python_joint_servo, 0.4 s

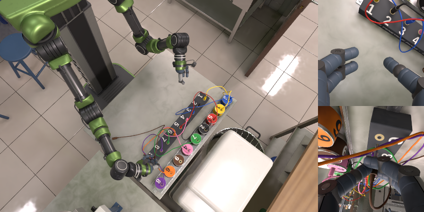R joints 19 43 61 54 -73 158, 752 -270 113, 5 62 -79, -96 -19 -21, 0, tips 0 -7 143, 12 -1 142, -12 14 146. L joints 5 19 124 40 -100 128, 587 184 184, 36 -2 -93, 41 -89 18, 36, tips 0 27 145, 12 -26 147, -12 -26 147. Torso joints 535. Base. Camera 855 -362 1369, -21 26 -94, 76 65 1
right.servo_j([0.327, 0.748, 1.072, 0.949, -1.268, 2.761])
right.gripper.move(0.000)
right.move_thumb(0.000, -0.007, 0.143)
right.move_index(0.012, -0.001, 0.142)
right.move_middle(-0.012, 0.014, 0.146)
left.servo_j([0.081, 0.324, 2.157, 0.696, -1.742, 2.228])
left.gripper.move(0.036)
left.move_thumb(0.000, 0.027, 0.145)
left.move_index(0.012, -0.026, 0.147)
left.move_middle(-0.012, -0.026, 0.147)
torso.move(0.535)
base.move(0.000, 0.000, 0.000)

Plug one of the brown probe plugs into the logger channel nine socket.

right.servo_j([0.340, 0.755, 1.044, 0.958, -1.264, 2.733])
right.move_thumb(0.000, -0.003, 0.142)
right.move_index(0.012, 0.000, 0.143)
right.move_middle(-0.012, 0.001, 0.141)
